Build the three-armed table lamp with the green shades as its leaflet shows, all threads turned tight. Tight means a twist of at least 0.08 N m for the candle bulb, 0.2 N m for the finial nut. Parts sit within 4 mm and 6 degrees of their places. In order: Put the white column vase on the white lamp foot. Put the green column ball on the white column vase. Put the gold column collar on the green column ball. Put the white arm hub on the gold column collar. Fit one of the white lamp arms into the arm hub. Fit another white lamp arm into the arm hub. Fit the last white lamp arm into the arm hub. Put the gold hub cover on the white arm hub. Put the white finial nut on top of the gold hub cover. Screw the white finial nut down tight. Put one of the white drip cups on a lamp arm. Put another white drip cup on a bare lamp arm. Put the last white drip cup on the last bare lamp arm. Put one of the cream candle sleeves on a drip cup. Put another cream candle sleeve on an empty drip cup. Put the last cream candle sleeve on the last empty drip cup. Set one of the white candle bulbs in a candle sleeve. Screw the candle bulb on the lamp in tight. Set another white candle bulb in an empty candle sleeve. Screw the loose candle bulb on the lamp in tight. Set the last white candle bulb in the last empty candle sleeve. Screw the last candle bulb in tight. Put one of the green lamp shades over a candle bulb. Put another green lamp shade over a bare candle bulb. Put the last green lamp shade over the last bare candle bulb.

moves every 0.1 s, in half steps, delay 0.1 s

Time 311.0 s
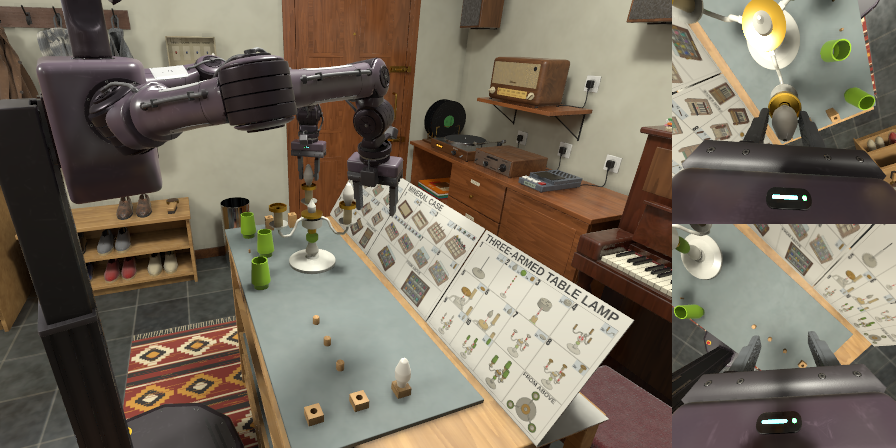C524 R519586465509598519591500458068e466515393 L473608588500600499400500500043e402523569

L493502499500394500500e507502488
L494502498500394500500e507506488
L493502499502394501500e508502486
L493500499502396501500
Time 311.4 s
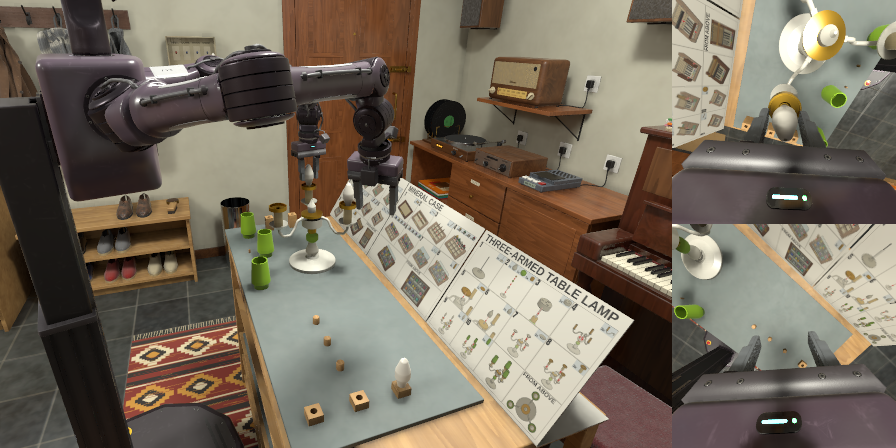C524 R519586465509598519591500458068e466515393 L473608588499600499431499428043e402523569

L493498499500396500500e506504489
L490504500499402502500e507502491
L493502499500438500500e507500488
L494502498500478500500
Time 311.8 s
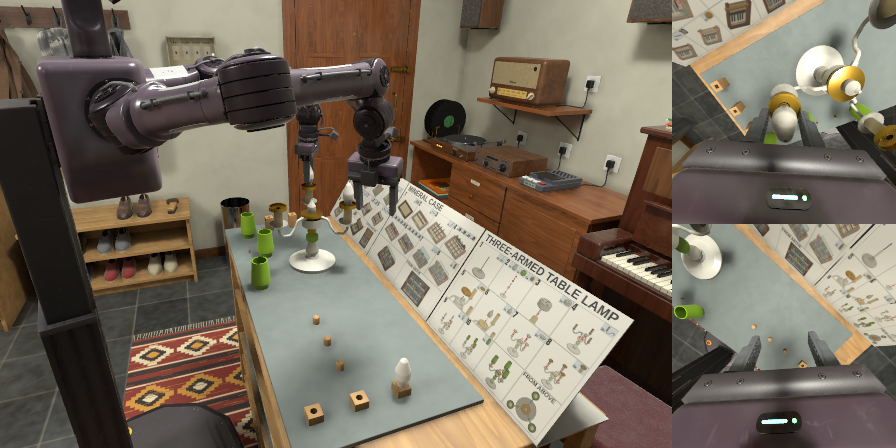C524 R519586465509598519591500458068e466515393 L473608588499600499497499400043e402523569

hold
L493500499500500500460
L493502499500500500460
L493502499500500500460
hold
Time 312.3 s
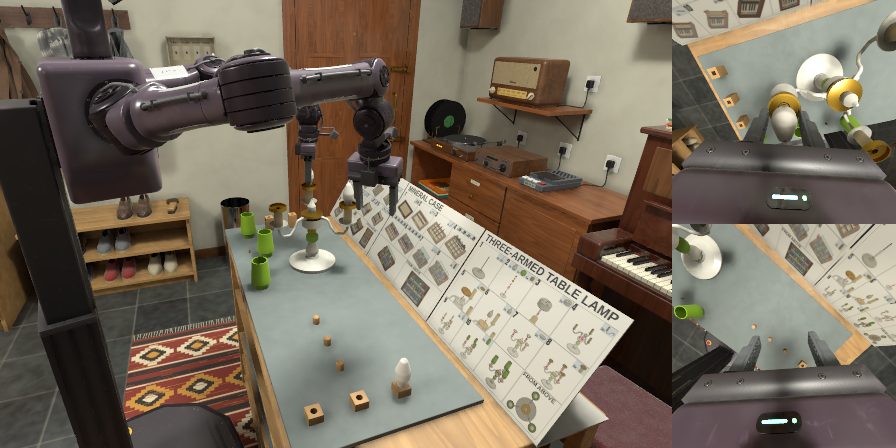C524 R519586465509598519591500458068e466515393 L473608588499600499502499400043e402523569

hold
L493500499500502500490
L493500499500502500490
L493502499500500500490
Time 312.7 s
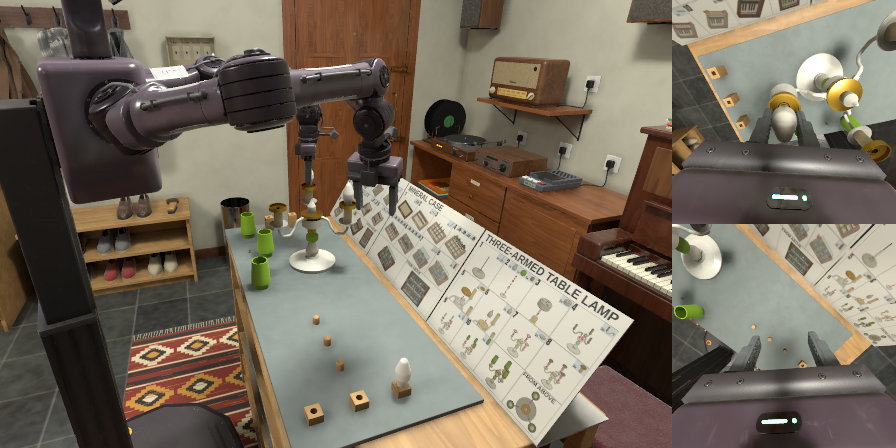C524 R519586465509598519591500458068e466515393 L473608588499600499501499400033e402523569

hold
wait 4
L493504499500506500500
L493504499498544499500
L493504499500584497500
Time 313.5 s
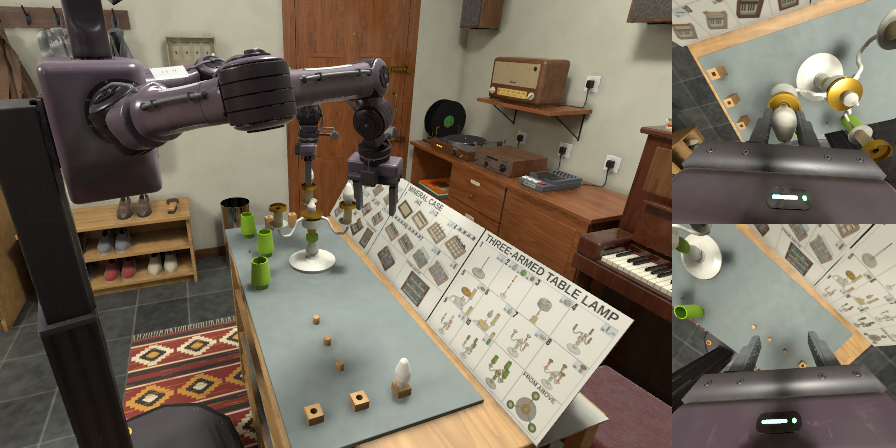C524 R519586465509598519591500458068e466515393 L473608588499600499495499400033e402522569

L494504498500600497500
L494504498498602499500
L494504498498604499500
L494504498498604499500e507498491
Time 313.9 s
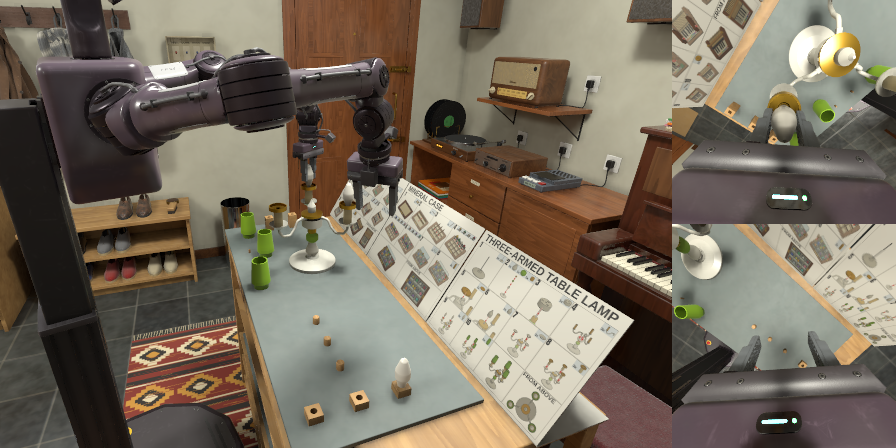C524 R519586465509598519591500458068e467515393 L473608588499600499427498431033e402518569

L494504498498604499500e508508493
L496504499498604499500
L496504499498604499500e506504492
L494502498498604496500e502508497
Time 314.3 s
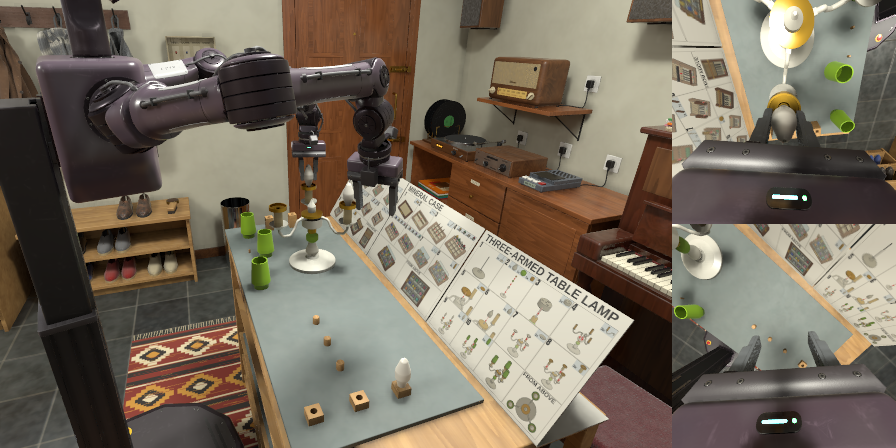C524 R519586465509598519591500458068e467514393 L473608588498600499400499504033e402518568

L496502499497604498500e503510500
L496502499497604498500e505508496
L496502499497604498500e505508496
L496502499497604498500
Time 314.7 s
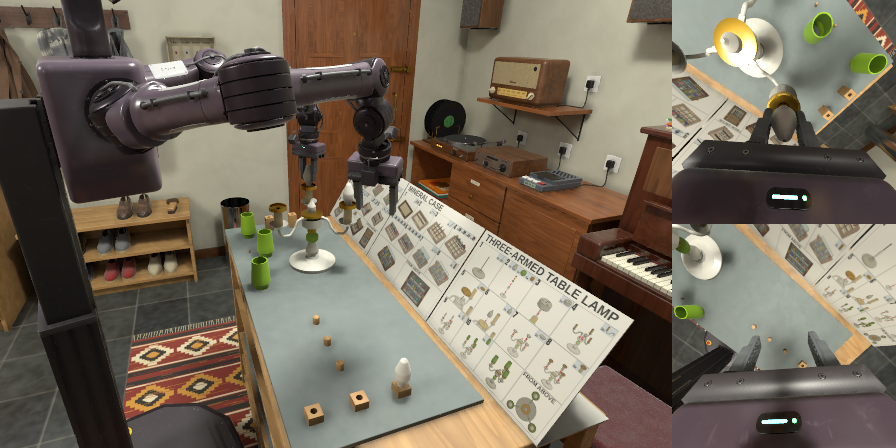C524 R519586465509598519591500458068e467514393 L473608588498600500433499574033e402519568

L496502499497604498500e504502495
L496502499497604498500e503510500
L496502499494602498500
L494502498494602498500e504502495
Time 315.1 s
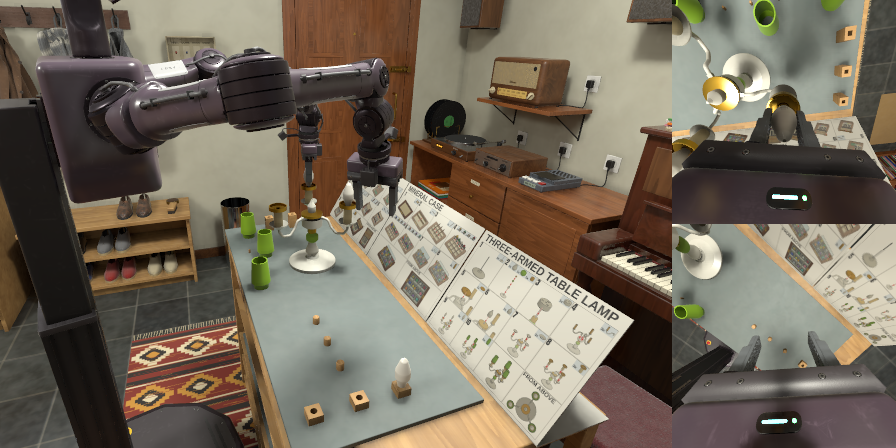C524 R519586465509598519591500458068e467514393 L473608588499600500507500600033e402518568

L494500498497604498500e504506495
L493502499496604499500e507508491
L493502499497604500500
L494500498498596499510
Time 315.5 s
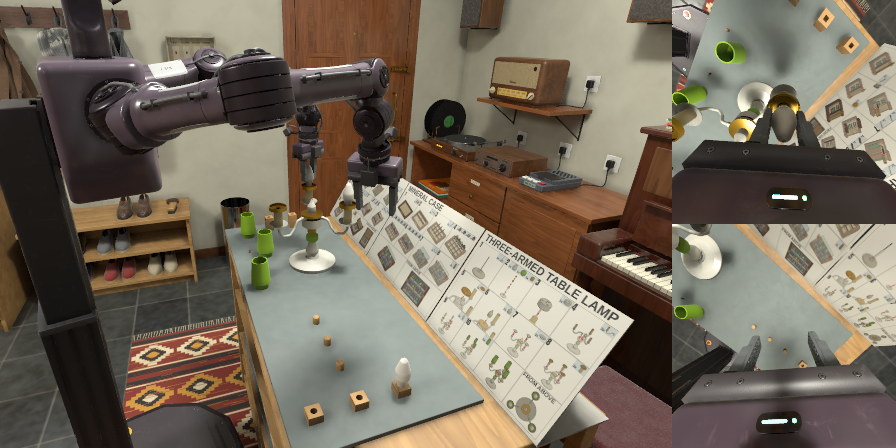C524 R519586465509598519591500458068e466515393 L473608588500600499576501565033e401517569

L493500499497558500500
L493502499499520502500
hold
L493502499500492500500
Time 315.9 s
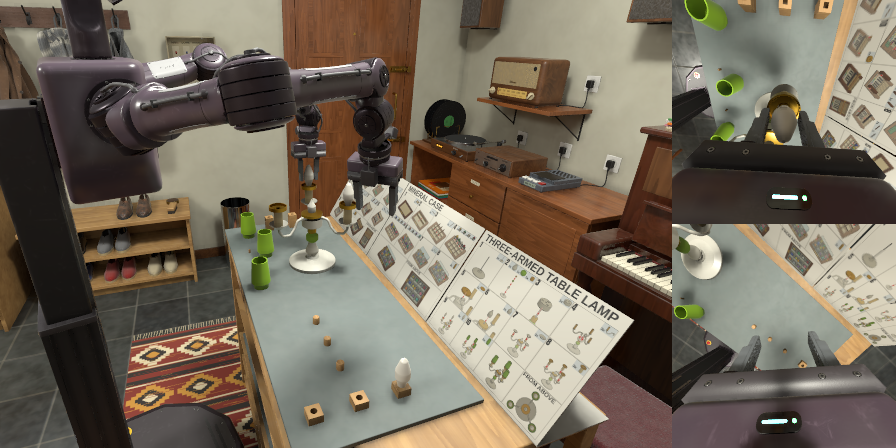C524 R519586465509598519591500458068e466515393 L473608588499600499594501533043e402515568

L494500501500454500500
L494502501500414500500
L494502501500396500500
L494502501500394503500
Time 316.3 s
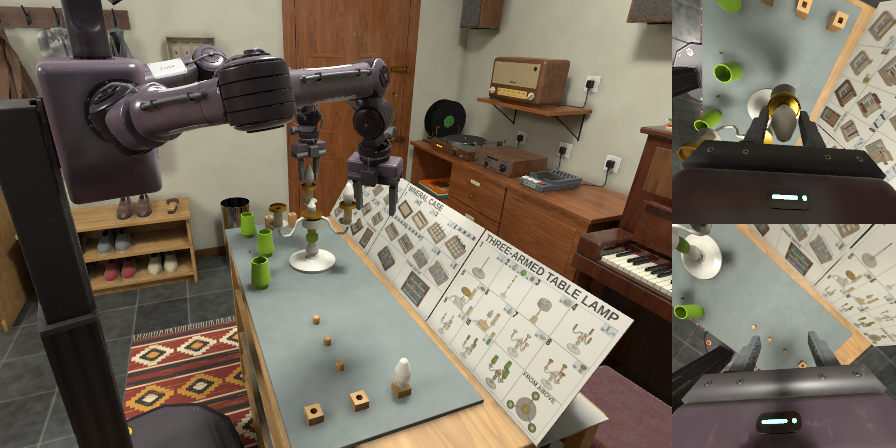C524 R519586465509598519591500458068e466515393 L473608588500600499571501571043e401519569

L493502499500394503500
L494502498502394501500
L493500499502394501500
L491502498500394500500e505508491
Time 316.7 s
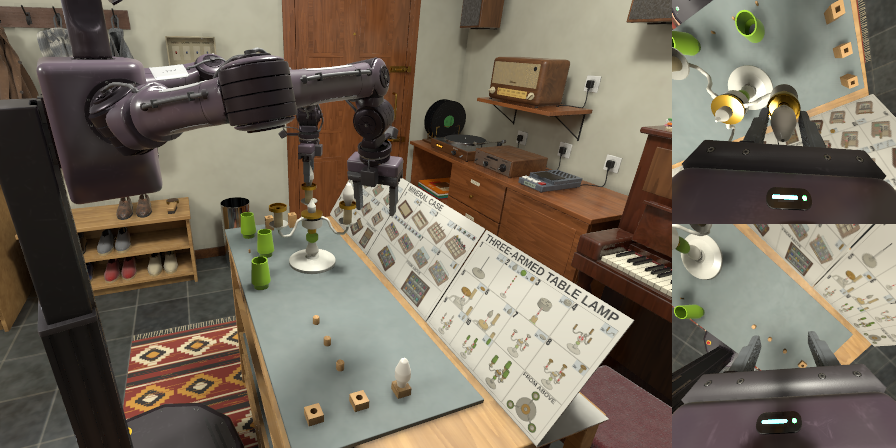C524 R519586465509598519591500458068e466515393 L473608588499600499497501600043e402524569

L493502499502394501500e508500493
L493500499502394501500e509502489
L495502496500394500500e507504491
L493504499502394501500e507502491
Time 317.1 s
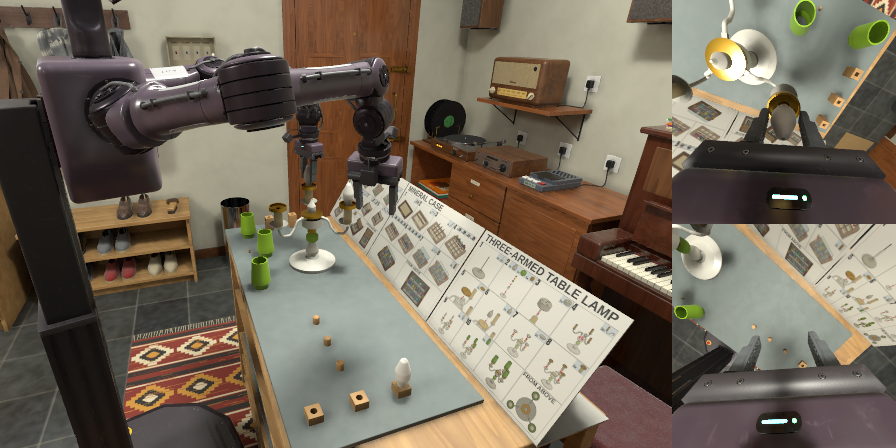C524 R519586465509598519591500458068e467514393 L473608588499600499425500566043e402523570

L493502499502394501500e508504486
L494500498502394501500e509502489
L493502499500392500500e506504489
L493500499500394500500e506504489
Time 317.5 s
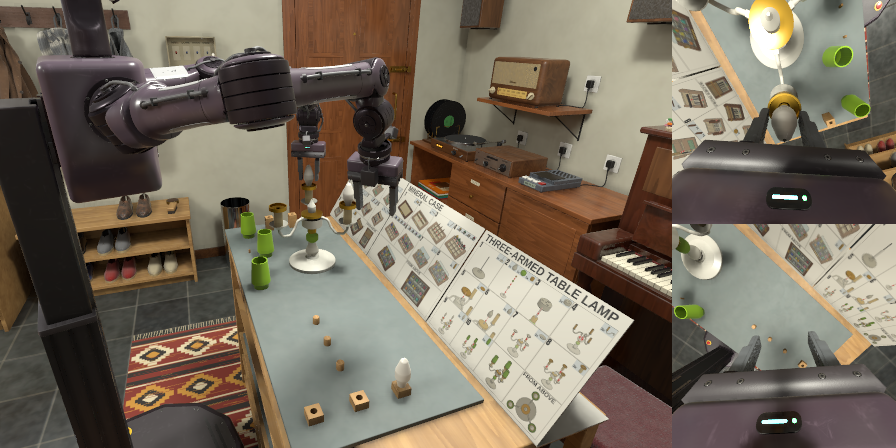C524 R519586465509598519591500458068e466515393 L473608588499600499400499491043e402523570

L493502499502394501500e509502489
L494502498502394501500
L494500498500392500500e507504488
L491502498499392502500e507500491
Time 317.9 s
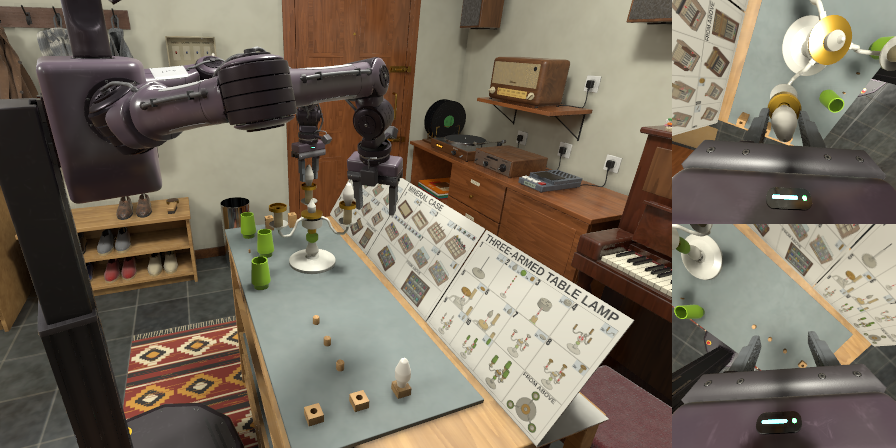C524 R519586465509598519591500458068e466515393 L473608588499600499439499421043e402524570

L493500499500394503500e511498489
L493502499502402501500
L493502499500440500500
L492504501500478500500
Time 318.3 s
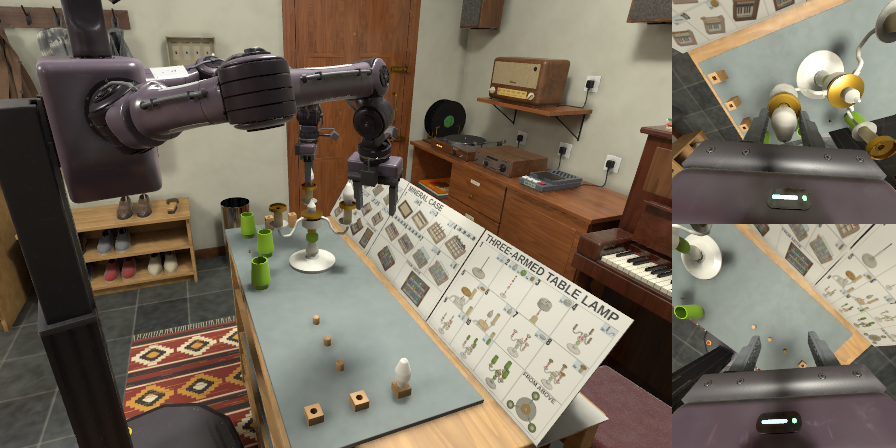C524 R519586465509598519591500458068e466514393 L473608588499600499509499400043e402524569

hold
L494500498500502500460
L494500498500502500460
L493500499500500500460
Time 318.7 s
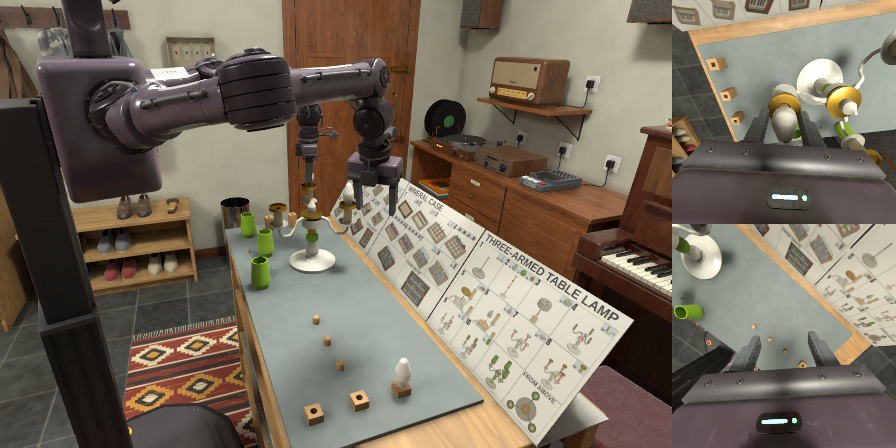C524 R519586465509598519591500458068e466514393 L473608588499600499513499401043e403524569

hold
L493502499498500499460
L493502499
hold
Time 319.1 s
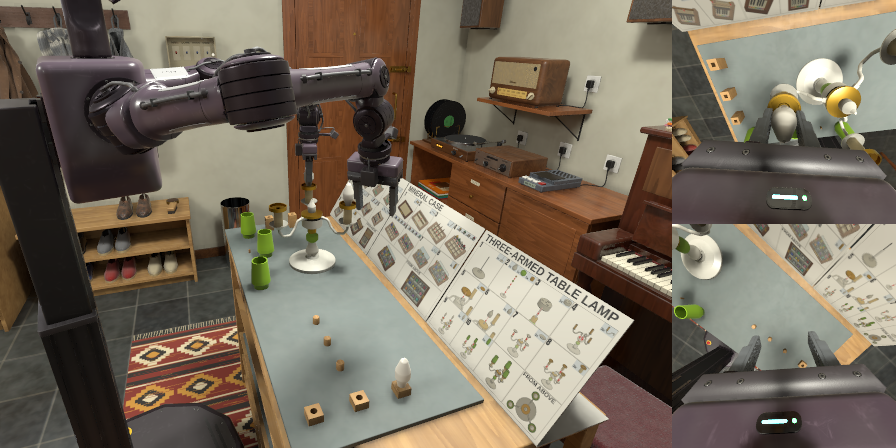C524 R519586465509598519591500458068e466514393 L473608588499600499513499401033e403524569

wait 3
L493504499
L493506499500508500500
L493506499498546499500e506492489
L494506498498584499500
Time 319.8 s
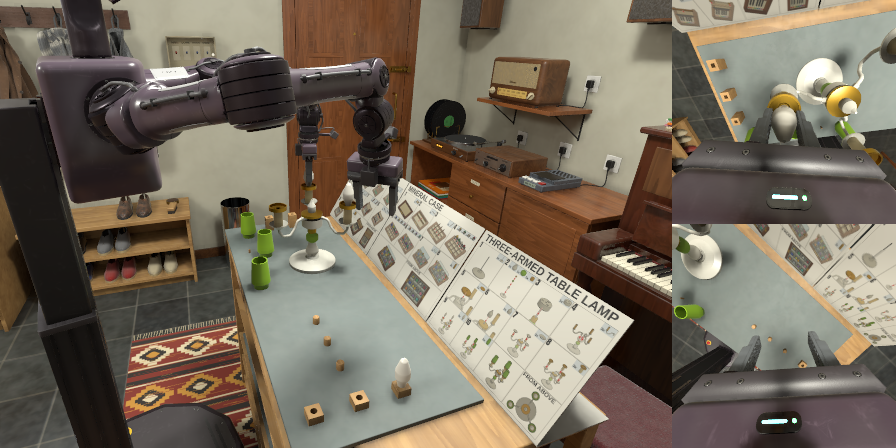C524 R519586465509598519591500458068e467514393 L473608588499600499506499400033e403523569

L494504498500602497500
L494504498498608499500
L493504499498608499500
L493504499498606499500e504498495
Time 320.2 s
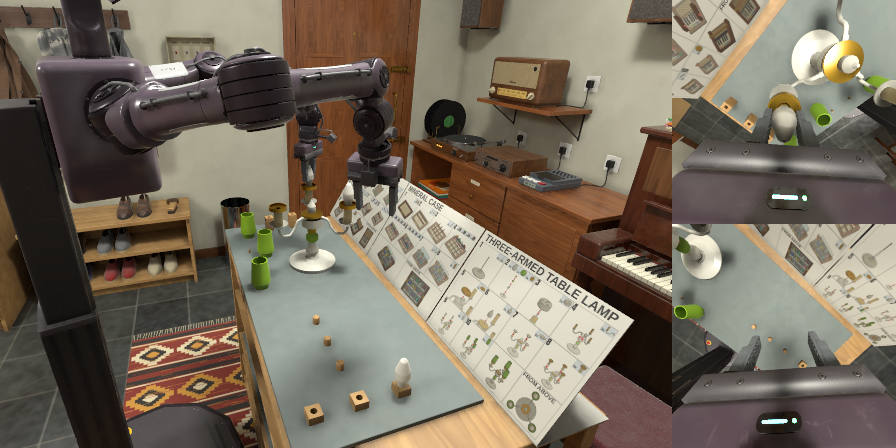C524 R519586465509598519591500458068e467514394 L473608588499600499434499425033e402519569

L493504499498604499500e506506492
L493504499498604499500e507506491
L493504499498606499500e506504492
L494504501498606499500e507504491
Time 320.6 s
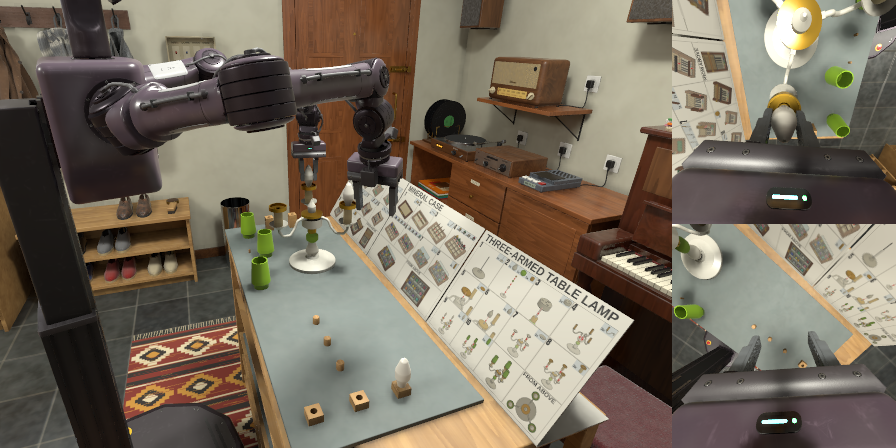C524 R519586465509598519591500458068e467515393 L473608588499600499400499496033e402518569

L496504499498606499500e506510495
L496504499497606498500e506510495
L496504499497606498500e505504494
L496502499497606498500e505504494
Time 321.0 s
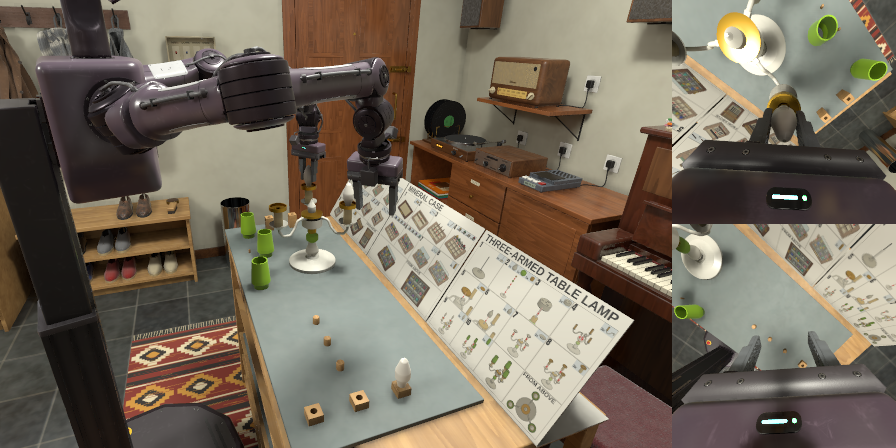C524 R519586465509598519591500458068e467514394 L473608588499600499428500570033e402519569

L496502499497606498500e506504492
L496502499497604498500e505504494
L494502498497604498500e505504494
L494502498496606499500e506510495
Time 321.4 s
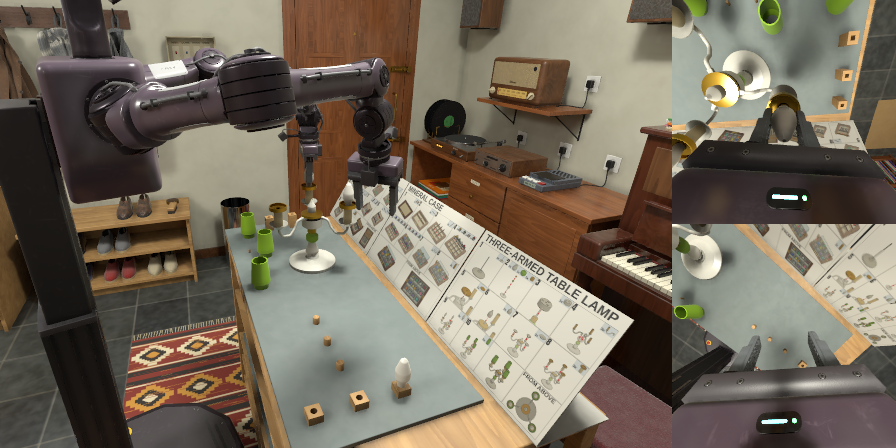C524 R519586465509598519591500458068e467515393 L473609588499600500501500600033e402518569

L494502498496606499500e506510495
L494502498496606499500e507504491
L494502498496606499500e507504491
L494502498497598500510
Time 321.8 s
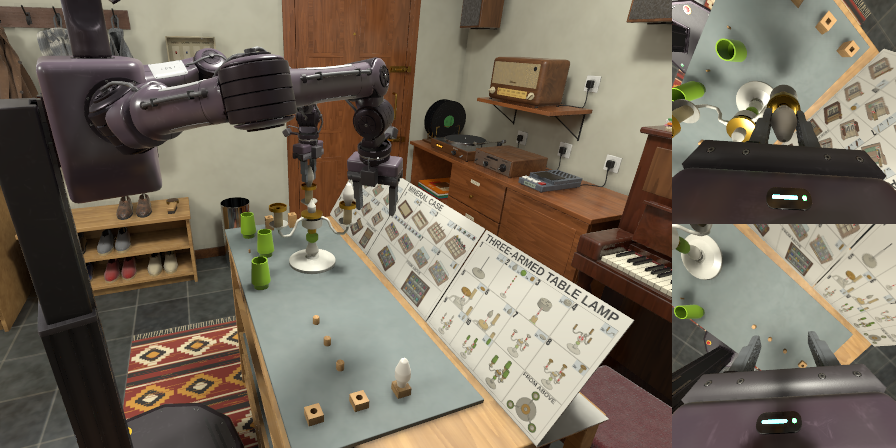C524 R519586465509598519591500458068e467515393 L473609588499600500573500568033e402518569

L494502498497560500500
L493502499497520500500
hold
L493502499
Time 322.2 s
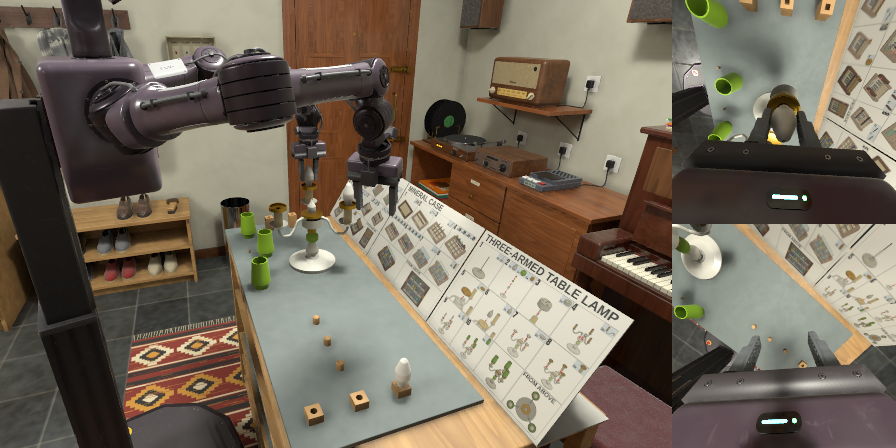C524 R519586465509598519591500458068e466515393 L473609588499600499593501537043e402517569

L493502499500500500500
L494502501500492500500
L494500501500454500500
L494502498502414501500
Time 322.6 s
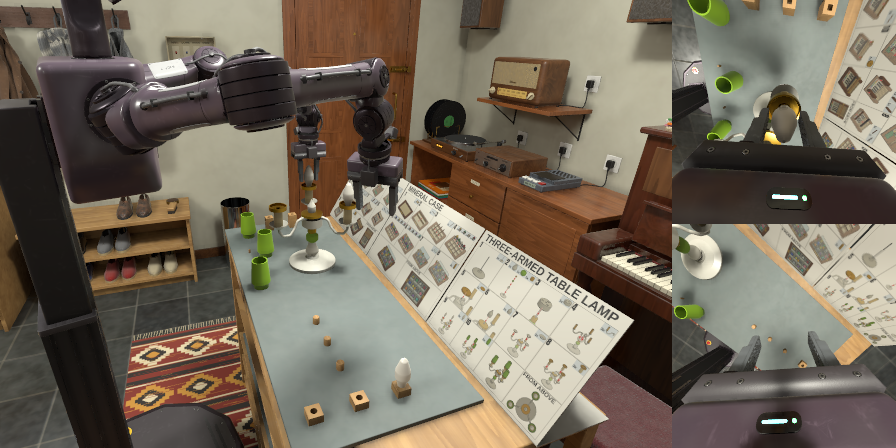C524 R519586465509598519591500458068e466515393 L473609588499600499586501550043e402518569

L494502501502396501500
L494502501500394500500
L493502499500394500500
L493502499500394503500
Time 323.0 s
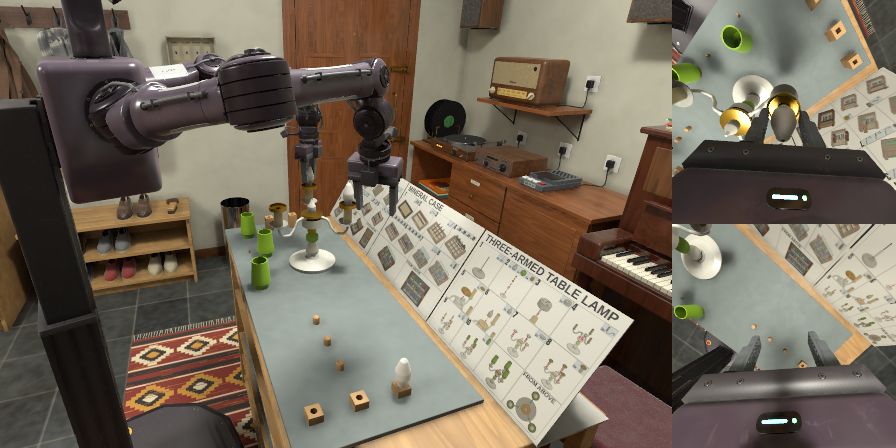C524 R519586465509598519591500458068e466515393 L473609588500600499524501597043e402523570

L494500498500394503500e514508485
L492502497502394501500
L493500499502394501500e506500492
L493502499502394501500e509502489
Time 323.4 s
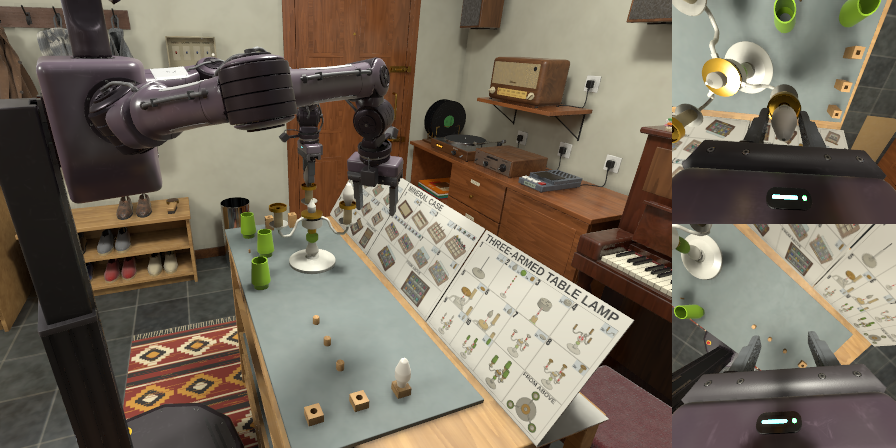C524 R519586465509598519591500458068e466515393 L473609588499600499446501584043e402524569

L494500501502392501500e509498489
L493502499500392500500
L494502498502394501500e509506492
L491504498500394503500e510500487
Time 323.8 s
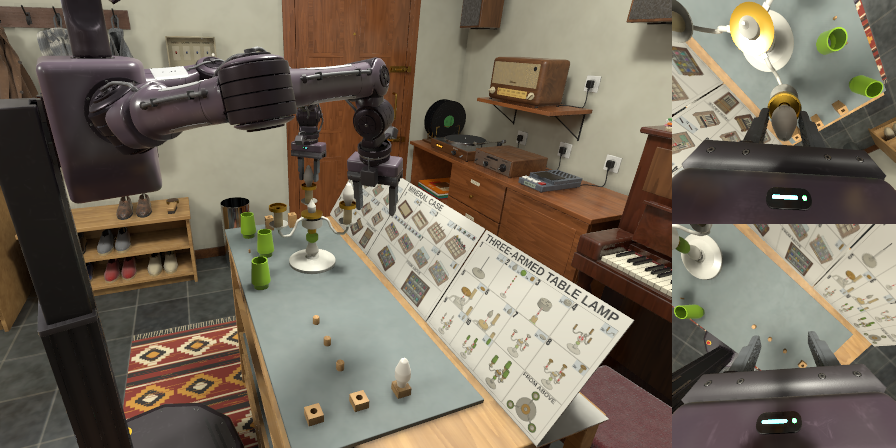C524 R519586465509598519591500458068e466514393 L473609588499600499401499517043e402524569

L494500498502394501500e509500489
L494500498502392501500e509504489
L493502499500392500500
L493502499500394500500e506506489
